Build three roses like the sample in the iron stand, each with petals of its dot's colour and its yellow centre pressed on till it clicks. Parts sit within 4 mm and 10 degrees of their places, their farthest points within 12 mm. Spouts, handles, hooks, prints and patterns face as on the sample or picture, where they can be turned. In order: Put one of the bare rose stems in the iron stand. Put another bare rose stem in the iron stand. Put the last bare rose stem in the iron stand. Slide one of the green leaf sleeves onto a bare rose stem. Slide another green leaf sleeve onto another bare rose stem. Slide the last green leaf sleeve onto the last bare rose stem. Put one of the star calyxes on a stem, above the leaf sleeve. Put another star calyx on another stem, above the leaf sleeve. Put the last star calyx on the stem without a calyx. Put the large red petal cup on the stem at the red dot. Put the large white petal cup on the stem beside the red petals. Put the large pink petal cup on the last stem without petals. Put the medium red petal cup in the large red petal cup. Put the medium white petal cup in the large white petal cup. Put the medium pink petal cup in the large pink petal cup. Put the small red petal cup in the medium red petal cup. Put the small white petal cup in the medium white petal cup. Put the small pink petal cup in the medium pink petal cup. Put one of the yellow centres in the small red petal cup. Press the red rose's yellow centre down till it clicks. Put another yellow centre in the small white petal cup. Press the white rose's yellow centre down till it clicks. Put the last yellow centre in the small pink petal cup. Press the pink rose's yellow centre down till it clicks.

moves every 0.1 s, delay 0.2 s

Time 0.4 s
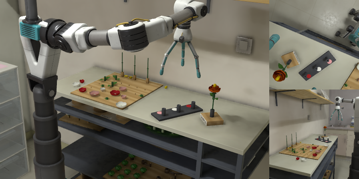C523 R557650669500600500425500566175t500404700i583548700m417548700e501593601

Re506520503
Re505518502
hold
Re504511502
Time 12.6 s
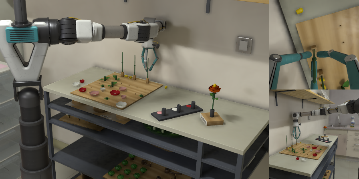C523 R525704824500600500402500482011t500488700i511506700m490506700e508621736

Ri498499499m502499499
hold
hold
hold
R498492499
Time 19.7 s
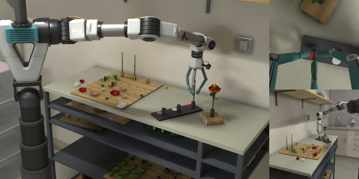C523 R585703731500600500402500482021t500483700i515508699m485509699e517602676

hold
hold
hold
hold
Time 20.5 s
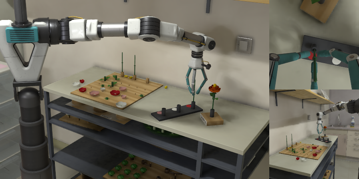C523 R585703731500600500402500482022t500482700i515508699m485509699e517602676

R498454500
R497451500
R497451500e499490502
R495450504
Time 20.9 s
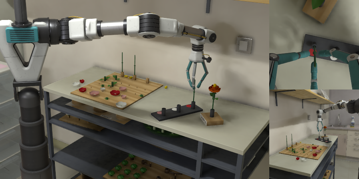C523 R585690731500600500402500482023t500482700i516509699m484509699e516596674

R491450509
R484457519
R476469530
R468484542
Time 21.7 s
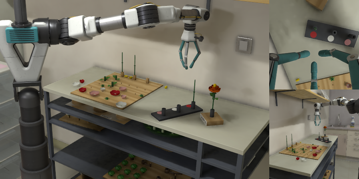C523 R570671750500600500402500482023t500482700i516509699m484509699e515587677

R457504556e506512533
R457504556e506514536
R456503556e506518539
R457503556
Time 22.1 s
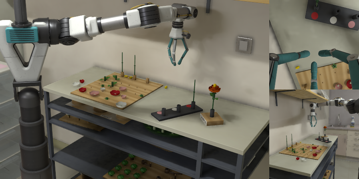C523 R557672767500600500402500482023t500482700i516509699m484509699e517590686

R457504556
R457504556
R457504556
R457504556
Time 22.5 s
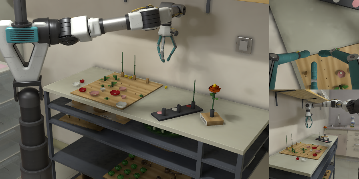C523 R543674786500600499402500482023t500482700i516509699m484509699e518597699

R457504555
R457504555
R457503555
R457503555
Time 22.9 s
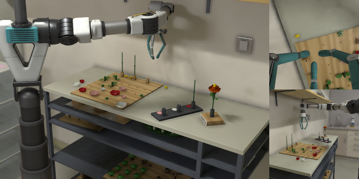C523 R529676805500600500402500482023t500482700i516509699m484509699e516608716

R457503555
R458503553e473522557
R459503550
R465503544
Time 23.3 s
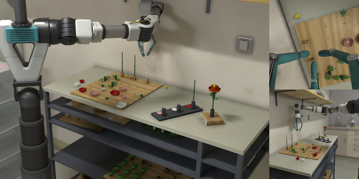C523 R514678826499600499402499482023t500482700i516509699m484509699e509620735

R471504536
R480507524
R487509514
R494507505
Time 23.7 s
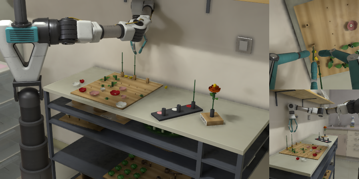C523 R505679837500600499402500482023t500482700i516509699m484509699e501622749

hold
hold
hold
hold
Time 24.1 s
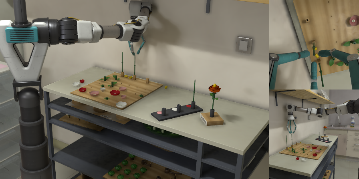C523 R504682839500600500402500482023t500482700i516509699m484509699e500623750

hold
hold
R499498497
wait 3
R500505498
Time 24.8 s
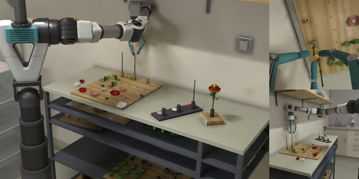C523 R504682838500600500402500482023t500482700i516509699m484509699e500623750

R500514498
R500527498
R499536498
R498540498
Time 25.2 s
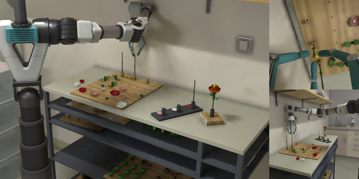C523 R504686838500600500402500482023t500482700i516509699m484509699e500624749

R498537498
R499530499
R499523499
R499516499
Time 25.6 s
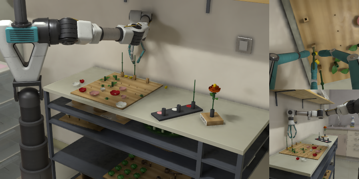C523 R504699838500600500402500482023t500482700i516509699m484509699e500629748

R499511498
R499506498
R499502498
hold
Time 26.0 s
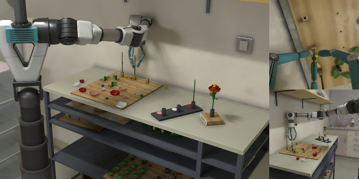C523 R504704838500600500402500482023t500482700i516509699m484509699e499630748

hold
Rt500503500i498499500m502499500
Rt500506500i496498500m504498500
Ri496498500m504498500
Rt500505500i496498500m504498500
Ri496497500m504498500
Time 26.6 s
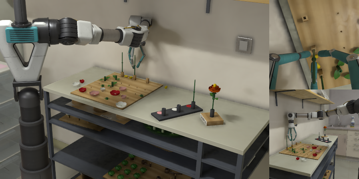C523 R504704838500600500402500482016t500486700i513508699m487507699e499631748

Rt500502499i498499499m502499499
Rt500501500i499499500m501499500
Ri499500500
hold
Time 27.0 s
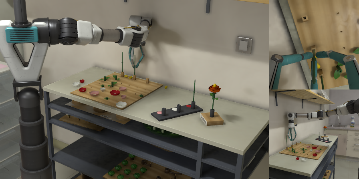C523 R504704838500600500402500482007t500491699i509505699m491505699e499631748

Rm501500500
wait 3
R499491498
R499484498
R499473499
R499468497
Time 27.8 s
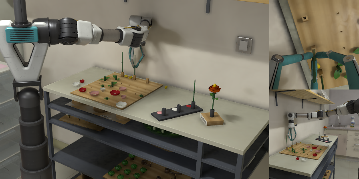C523 R504703838500600500402500482006t500491700i509505699m492505699e500630748

R502470491
R506478482
R515486467
R521492454
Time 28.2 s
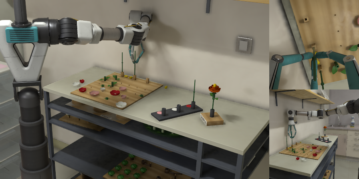C523 R505694837500600500402500482006t500491700i508505699m492505699e502627746

R527495443
R529496437
R530496435
R530496435
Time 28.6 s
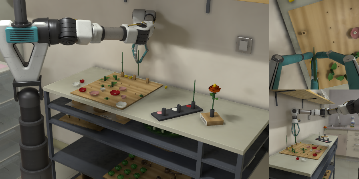C523 R514692820500600500402501482006t500491700i508505699m492505699e511620730

R530496435
R530496435
R530497435
R530497435
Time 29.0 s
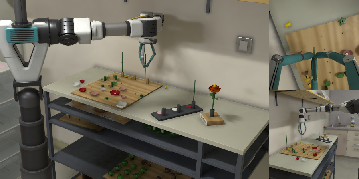C523 R523691801501600500402501482006t500491700i508505699m492505699e517603710

R530497435e496462456
R530497434e495471457
R530497434
R530497434
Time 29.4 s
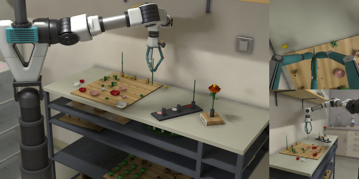C523 R533691780500600500402500482006t500491700i508505699m492505699e516587694

R530497435
R531497435
R531498435e492495463
R530498435
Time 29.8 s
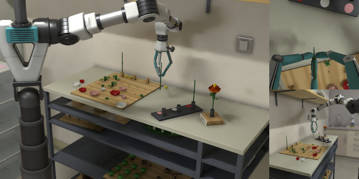C523 R545690756500600500402500482006t500491700i508505699m492505699e513579680

R529497437
R528497440
R524497447
R520498456
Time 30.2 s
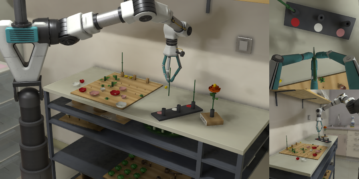C523 R554690737500600500402500482006t500491700i508505699m492505699e509577667

R514498467
R510498477
hold
R501499495
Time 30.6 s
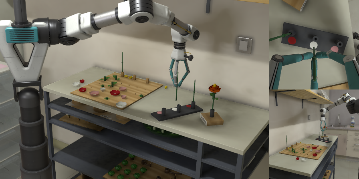C523 R562690723500600500402500482006t500491700i508505699m492505699e507577661

hold
hold
hold
hold
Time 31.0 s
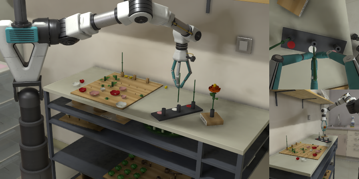C523 R563690720500600500402500482006t500491700i508505699m492505699e507577660

hold
R498499502
R498499503
hold
hold
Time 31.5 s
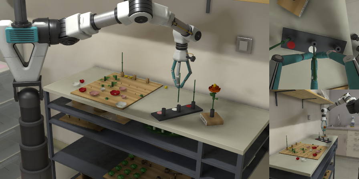C523 R563690721500600500402500482006t500491700i508505699m492505699e507577660

hold
R499499500
R501502496
R503505492e504512498
R503507492
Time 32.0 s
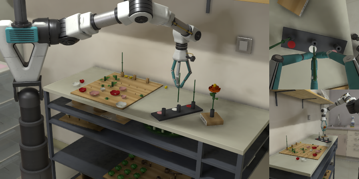C523 R563690721500600500402500482006t500491700i508505699m492505699e507577661

R501506494
R499505498
R498505501
R498505501
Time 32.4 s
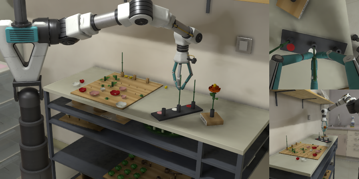C523 R564692719500600500402500482006t500491700i508505699m492505699e507579659

R498507501
R498509502
R498512503
R498515503
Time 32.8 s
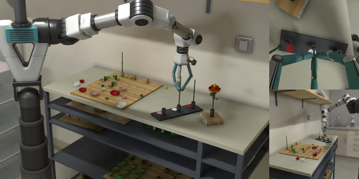C523 R564695719500600500402500482006t500491700i508505699m492505699e508580660

R499518502
R498517501
R499514501
hold
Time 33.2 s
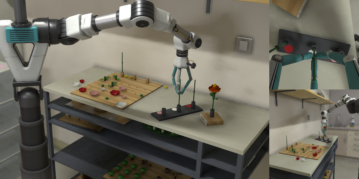C523 R564700719500600500402500482006t500491700i508505699m492505699e510583662

hold
hold
R498499500
hold
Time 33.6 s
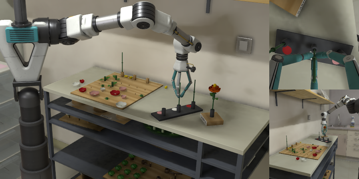C523 R564703719500600500402500482006t500491700i508505699m492505699e510584662

hold
hold
Rt500497500i502501500m497501500
Rt500492500i506503500m493503500
Rm494503500
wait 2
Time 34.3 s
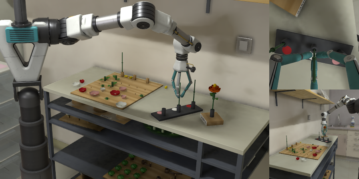C523 R564703719500600500402500482016t500485700i512507699m487507699e510584662

hold
hold
Re503516496
Re503525490
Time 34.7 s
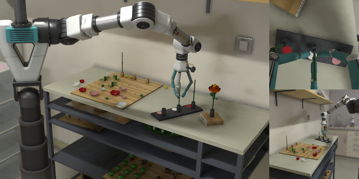C523 R564703719500600500402500482021t500483700i514508699m485508699e510584662

Re503532487
Re502533487
Re502536488
Re502536490
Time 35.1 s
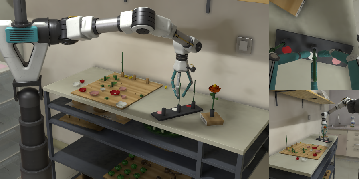C523 R564703719500600500402500482021t500483700i514508699m485508699e510591657

Re501536491
Re501538493
Re500538494
Re500537496
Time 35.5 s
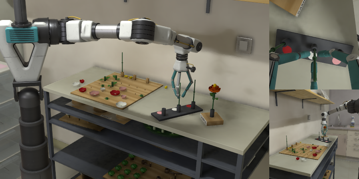C523 R564703719500600500402500482021t500483700i514508699m485508699e509602652

hold
hold
hold
hold
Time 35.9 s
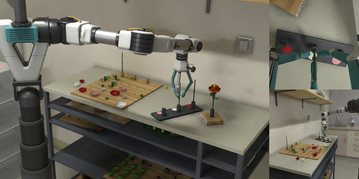C523 R564703719500600500402500482021t500483700i514508699m485508699e509611650

R499490501t500499500i501501500m499501500
R499480501
R498464501
R498454500e499487499
R498450500
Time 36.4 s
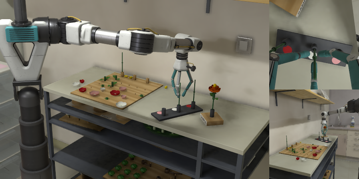C523 R564698719500600500402500482023t500482700i515509699m484509699e509608649

R498451501
R495450505
R492449512e503485509
R484457524e506490514
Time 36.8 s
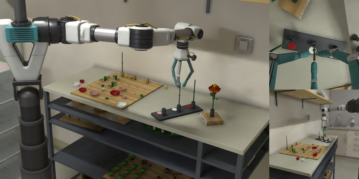C523 R564684719500600500402500482023t500482700i515509699m484509699e508602648

R477469537
R470485550
R465495558
R462501563e516503539
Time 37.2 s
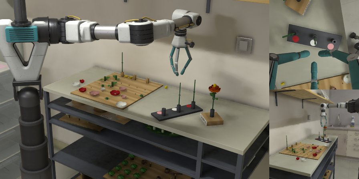C523 R559671727500600500402500482023t500482700i515509699m484509699e510598653

R461503564e516507542
R461504564
R461504564
R460504563
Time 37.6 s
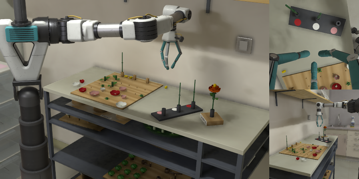C523 R547671748500600500402500482023t500482700i515509699m484509699e515599666

R460503563e511510555
R460503563e508511555
R461503563e506513559
R461504563e503514560
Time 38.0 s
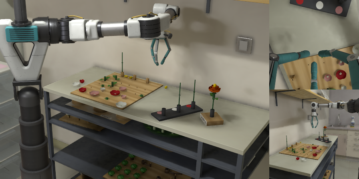C523 R534673769500600499402500482023t500482700i515509699m484509699e518601683

R461503563
R461503563
R461503562
R461503562
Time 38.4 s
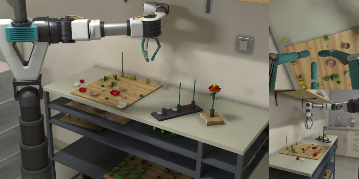C523 R521674790500600500402500482023t500482700i515509699m484509699e518606704

R461503562
R461503562
R461503561
R461502561501500499500
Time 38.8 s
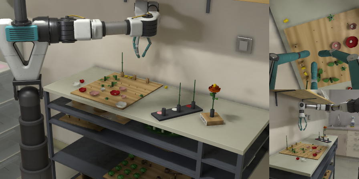C523 R507676814500600499402500482023t500482700i515509699m484509699e513610725

R461502561
R461502561
R463503558
R467504551
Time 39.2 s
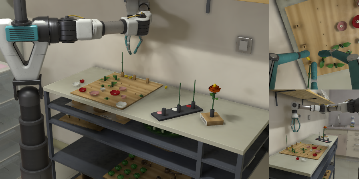C523 R496677833500600499402500482023t500482700i515509699m484509699e503613746

R473505542
R481508528
R488509517
hold
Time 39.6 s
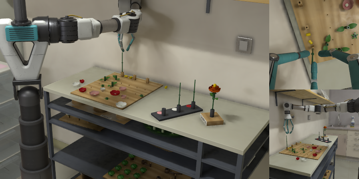C523 R485679850500600499402500482023t500482700i515509699m484509699e490614762

hold
R499500499
hold
hold
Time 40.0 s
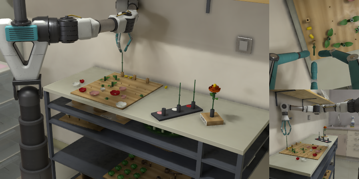C523 R483682853500600500402500482023t500482700i515509699m484509699e488615763

hold
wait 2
R499498496
R499497495
hold
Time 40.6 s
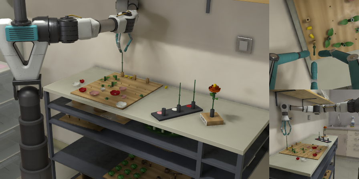C523 R483682853500600500402500482023t500482700i515509699m484509699e489615763

hold
hold
hold
R499506499
R499514499
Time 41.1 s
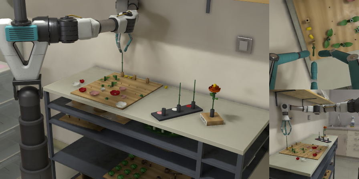C523 R483682852500600500402500482023t500482700i515509699m484509699e489615763

R500527499
R500536499
R500540499
R499538498
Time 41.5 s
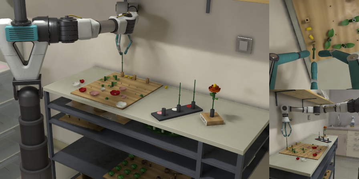C523 R484689853500600500402500482023t500482700i515509699m484509699e489618763

R498531498
R498523498
R498516498
R499510498
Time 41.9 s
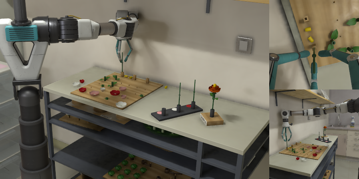C523 R484702853500600500402500482023t500482700i515509699m484509699e488623763

R499506498
hold
R499499499
hold
